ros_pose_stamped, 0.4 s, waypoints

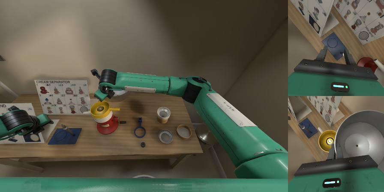R 555 243 324, 33 43 -84, 87 -49 9, 4. L 419 571 223, 37 34 -87, 69 -72 1, 56. Base. Camera 136 4 763, 70 0 -72, 1 -100 0
right_pose: {position: {x: 0.5548, y: 0.2433, z: 0.3237}, orientation: {x: -0.821, y: -0.495, z: -0.263, w: 0.106}}
right_gripper: {position: 0.0043}
left_pose: {position: {x: 0.4191, y: 0.5706, z: 0.2233}, orientation: {x: -0.897, y: -0.360, z: -0.242, w: 0.091}}
left_gripper: {position: 0.0564}
base: {forward: 0.0000, left: 0.0000, turn_left: 0.000}

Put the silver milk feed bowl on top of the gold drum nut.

right_pose: {position: {x: 0.4981, y: 0.3099, z: 0.3255}, orientation: {x: -0.820, y: -0.496, z: -0.265, w: 0.102}}
right_gripper: {position: 0.0005}
left_pose: {position: {x: 0.4188, y: 0.5714, z: 0.2237}, orientation: {x: -0.897, y: -0.356, z: -0.246, w: 0.088}}
base: {forward: 0.0001, left: -0.0002, turn_left: 0.000}
